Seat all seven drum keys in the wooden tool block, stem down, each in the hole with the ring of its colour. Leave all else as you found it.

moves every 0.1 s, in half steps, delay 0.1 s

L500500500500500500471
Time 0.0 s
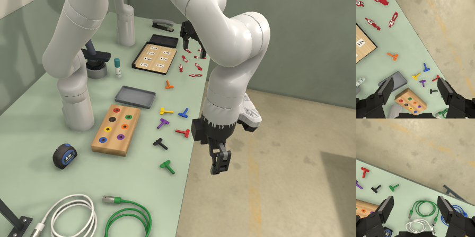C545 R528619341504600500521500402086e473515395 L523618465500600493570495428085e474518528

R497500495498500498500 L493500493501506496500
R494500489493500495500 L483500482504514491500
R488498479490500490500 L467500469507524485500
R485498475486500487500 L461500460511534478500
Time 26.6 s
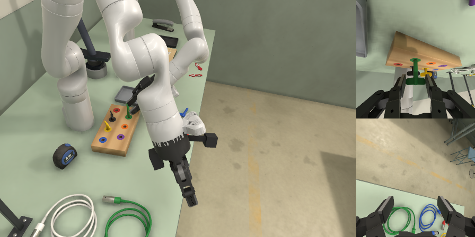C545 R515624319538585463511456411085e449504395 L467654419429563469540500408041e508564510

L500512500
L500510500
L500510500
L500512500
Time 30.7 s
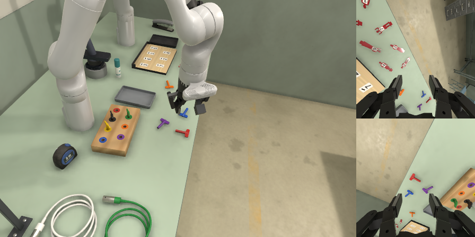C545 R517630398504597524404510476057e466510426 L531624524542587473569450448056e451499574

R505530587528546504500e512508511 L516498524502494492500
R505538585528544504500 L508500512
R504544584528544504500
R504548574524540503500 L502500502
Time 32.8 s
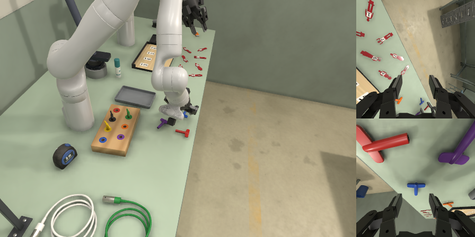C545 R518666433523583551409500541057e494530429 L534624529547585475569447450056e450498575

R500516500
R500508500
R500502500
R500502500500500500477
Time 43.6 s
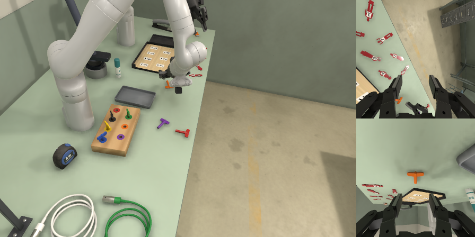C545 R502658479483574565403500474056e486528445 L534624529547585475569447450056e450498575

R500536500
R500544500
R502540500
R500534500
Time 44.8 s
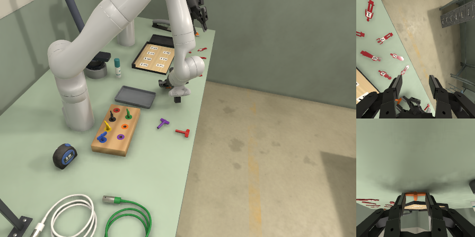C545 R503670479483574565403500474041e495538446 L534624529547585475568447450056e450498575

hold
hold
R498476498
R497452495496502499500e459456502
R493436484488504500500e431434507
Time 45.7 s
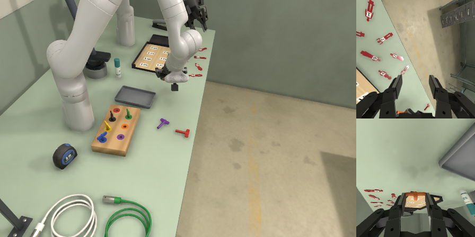C545 R499654472486583554402496480041e477521446 L534624529547585475569447450056e450498575

R476468456469508504500
R474474456469508502500
R475478454469508502500
R475482454471508504500
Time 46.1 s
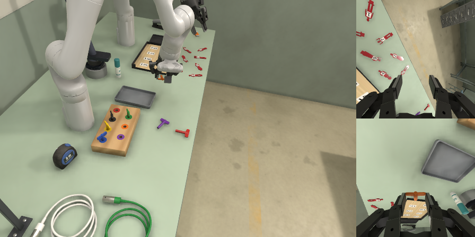C545 R493647462488593535401491489041e459511447 L534624529547585475569447450056e450498575

R476484454471508504500
R476486454469508502500
R475488454467508502500
R473490450465508503500
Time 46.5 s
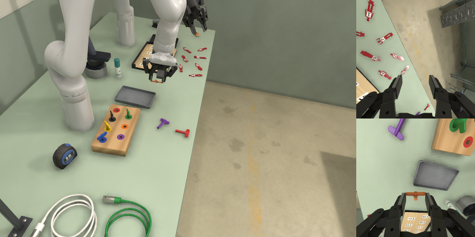C545 R487643450488598512401488499041e444507449 L534624529547585475569447450056e450498575

R470490445463510503500e458504538
R467492438458512504500
R460496433454512505500
R456496424448514504500
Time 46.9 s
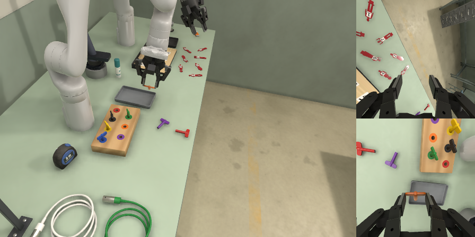C545 R481641439486598489401487510041e437507454 L534624529547585475569447450056e450498575

R455498418444516503500
R454500415444516505500
R452502415444516505500
R456512424448514504500
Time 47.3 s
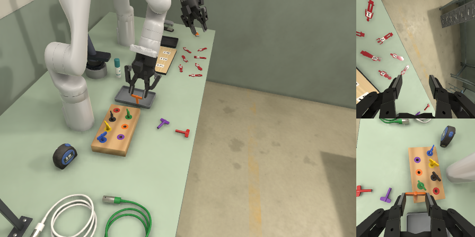C545 R471641421480586454404492526041e432516472 L534624529547585475569447450056e450498575

R464522436455512503500
R473532452467510504500
R482538468480506500500
R491534484492504500500
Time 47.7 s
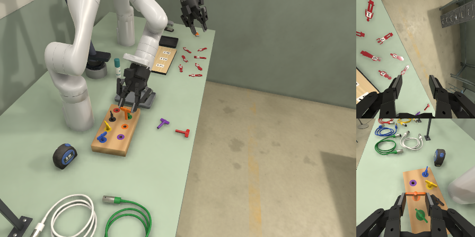C545 R465647408474569432407499536041e436537494 L534624529547585475568447450056e450498575

R497526495
R500514500
hold
hold
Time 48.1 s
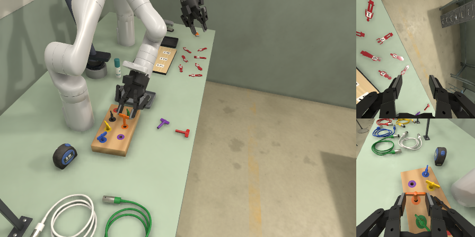C545 R463651407473567431407500537041e440544498 L534624529547585475568447450056e450498575

hold
hold
R500500502
R500502502
R500506502
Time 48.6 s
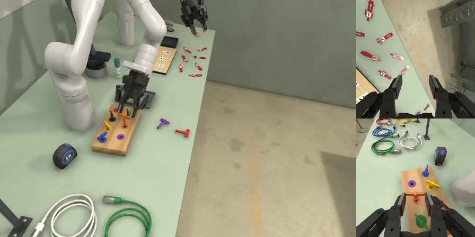C545 R463651407473567431407500537041e440544498 L534624529547585475569447450056e450498575

R500508502
R500510500
R502512500
R500512500
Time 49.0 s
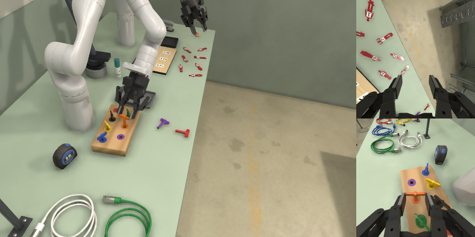C545 R463653407473567431407500537041e441545499 L534624529547585475569447450056e450498575

R500512500
R500510500
R500510500
R500510500
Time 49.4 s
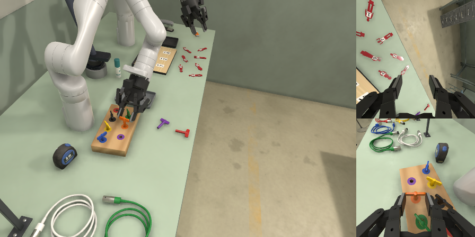C545 R463656407473567431407500537041e442548500 L534624529547585475569447450056e450498575

R500510500
R500512500
R500512500
R500508500
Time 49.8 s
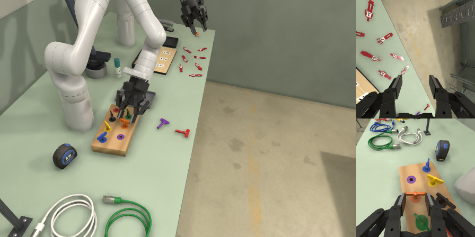C545 R463658407473567431407500537041e444550501 L534624529547585475568447450056e450498575

R500506502
hold
hold
R502500500
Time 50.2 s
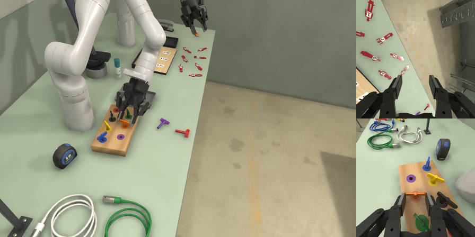C545 R463660408473567431407500537041e444551502 L534624529547585475569447450056e450498575

hold
hold
R500500500498500500510
R500500500498500500509
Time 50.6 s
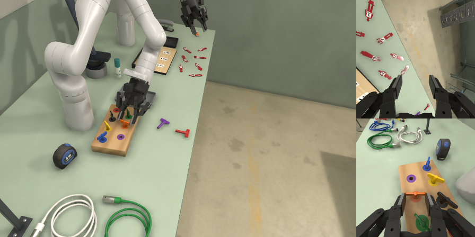C545 R463660407473567431407500537041e445551501 L534624529547585475569447450056e450498575

hold
hold
R500488500
R500464500
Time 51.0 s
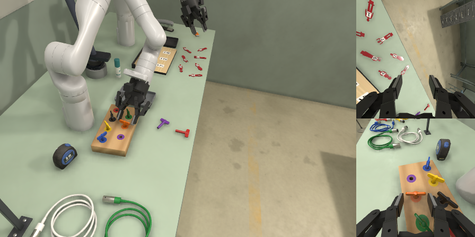C545 R463659407473567431407500537050e444551502 L534624529547585475569447450056e450498575

R504456503503492505500
R509468504507480514500
R517482505512470523500
R523492509515464529500
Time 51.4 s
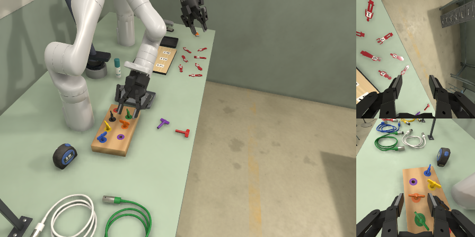C545 R466651408475568431403489524050e440541496 L534624529547585475569447450056e450498575

R523498509514460531506
R523500509516458532500
R525500509516458530500
R525500509516458530500
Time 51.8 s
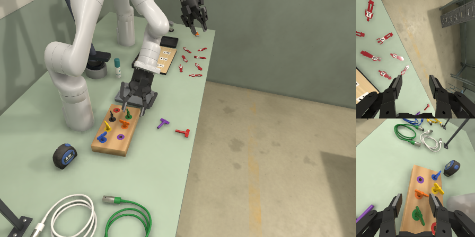C545 R471651410480571433407465491056e444533488 L534624529547585475569447450056e450498575

R523500509516458532500
R523500509516458532500
R523500509516458530500
R523500509516460530500
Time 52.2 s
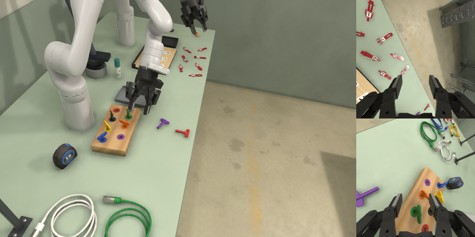C545 R476651412484575436426447457056e448526479 L534624529547585475568447450056e450498575

R523500509516460532500
R522500511516458532500
R522500511516460530500
R523500509516460530500
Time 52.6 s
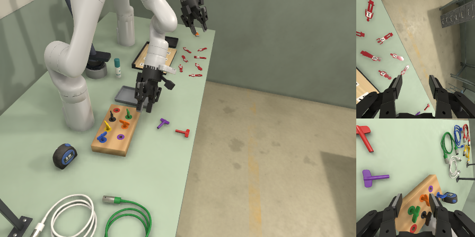C545 R480651414484578439454440434056e452522473 L534624529547585475568447450056e450498575

R521500508516462530500
R521500508517462528500
R521502508515462527500
R519502508515464527500
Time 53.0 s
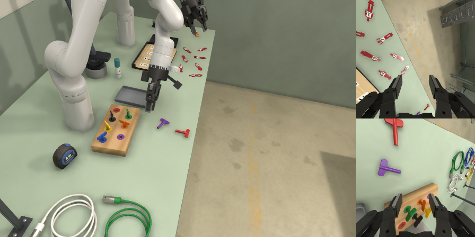C545 R485651416484581444490442419056e457518463 L534624529547585475568447450056e450498575

R521502508515466527500
R519502506515466527500
R519504508515464527500
R519504508515466527500
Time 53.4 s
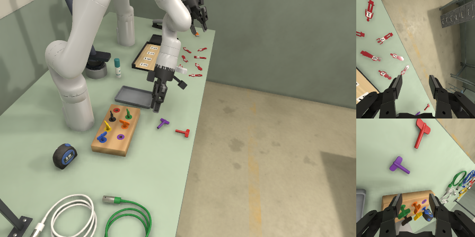C545 R489652418481583448525453415056e463518456 L534624529547585475568447450056e450498575

R519504508515466527500
R521506508515466525500
R519506508515464527500
R519506506515464527500
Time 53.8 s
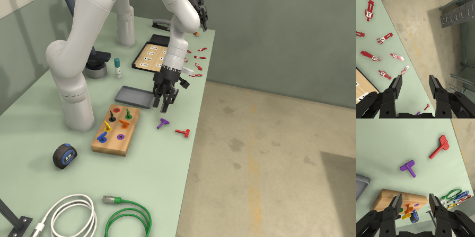C545 R494653420476585452559474424056e472519449 L534624529547585475569447450056e450498575

R519508506513466525500
R517508507512470523500
R513508507510474520500
R511510504509478518500
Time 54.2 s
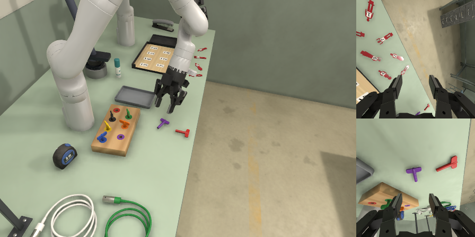C545 R498654422472584454579492439056e478522445 L534624529547585475569447450056e450498575

R509514504507484514500
R506516501505492507500
R502514500502496502500
hold
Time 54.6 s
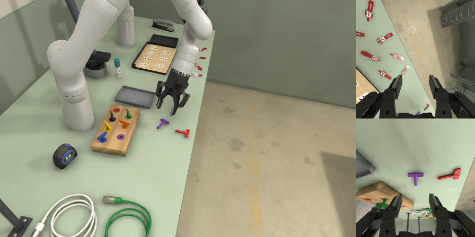C545 R499658422470584454584500446056e482525445 L534624529547585475569447450056e450498575

R500502500
hold
hold
R500518500
R500536500
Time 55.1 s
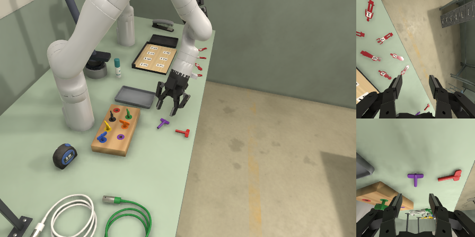C545 R499658422471584454584500446056e482525445 L534624529547585475569447450056e450498575

R498542500e523528519
R502538500e519524518
R502532500
R500524500
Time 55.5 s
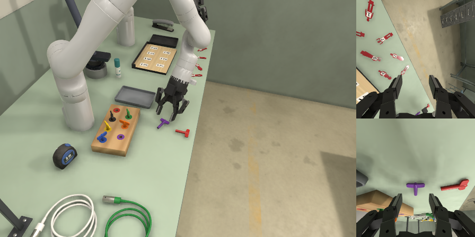C545 R499667422470584454584500446056e488531449 L534624529547585475569447450056e450498575

R500516502
R500510500
hold
R500500500500500500477
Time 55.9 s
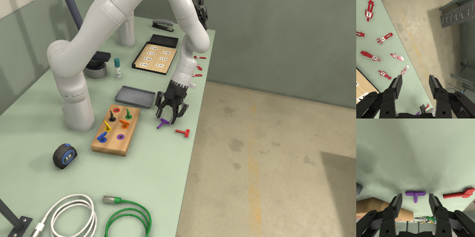C545 R499670422470584454584500446056e489533449 L534624529547585475569447450056e450498575

hold
hold
hold
hold
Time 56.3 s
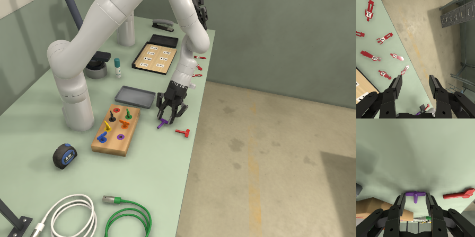C545 R499670422470584454584500446041e489533449 L534624529547585475569447450056e450498575

hold
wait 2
R498478498502498500500
R496454497506496501500
R491446492516490503500
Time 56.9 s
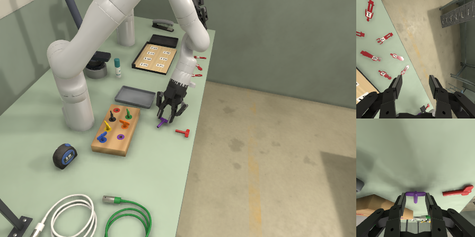C545 R499667422471584455585501447041e488532449 L534624529547585475568447450056e450498575

R483450484521482508500
R481458482527478509500
R481468484529478510500
R479476482527480509500
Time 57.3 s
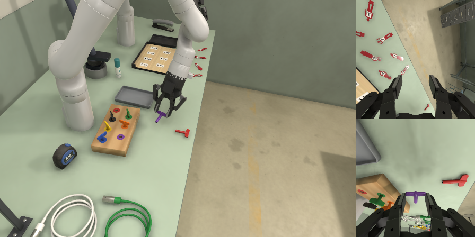C545 R495656418472590467592515463041e478517431 L534624529547585475568447450056e450498575

R481478482527480509500
R483484484527480509500
R483486484525480509500
R483488484525482507500
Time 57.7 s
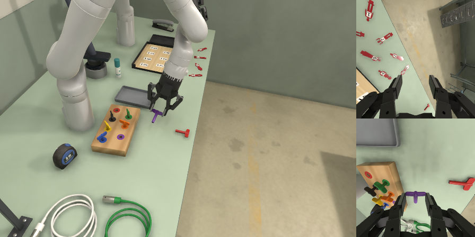C545 R491652415470593480595527482041e473512418 L534624529547585475568447450056e450498575

R483488484525482507500
R481490484525482509500
R482492486523482509500 L500500500
R483492484525482509500
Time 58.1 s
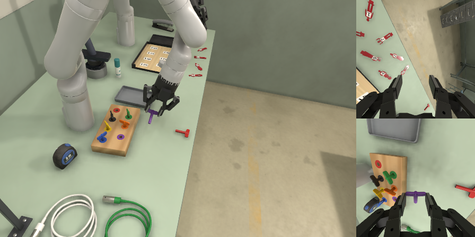C545 R487650411466594493594534502041e469511407 L534624529547585475568447450056e450498575

R481492484525480509500
R481494484525480509500
R481496484525480509500
R481496482527480509500
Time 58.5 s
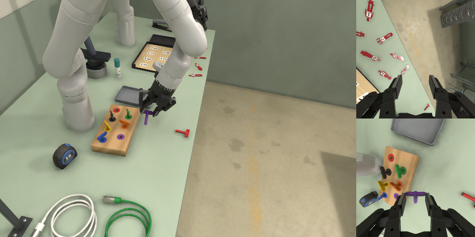C545 R483648408461592503591537520041e468511399 L534624529547585475568447450056e450498575

R479496482529478510500
R477496481531476510500
R475498481531476510500
R476498479530474512500
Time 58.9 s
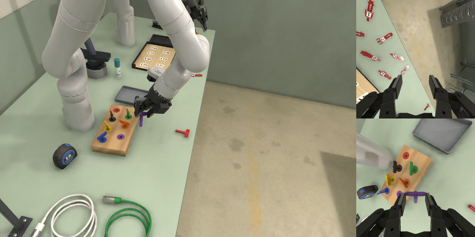C545 R478647404452586517581535547041e470515385 L534624529547585475568447450056e450498575

R474498476532474513500
R472500476536472513500e524540444
R470502476538470512500
R471502474540468514500
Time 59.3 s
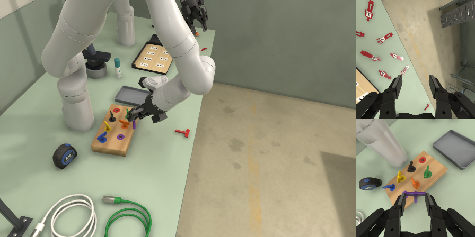C545 R472647398440575528565525572041e474523372 L534624529547585475568447450056e450498575

R469502471538466514500
R471504474536470513500
R474506478532472513500
R479508482526476511500
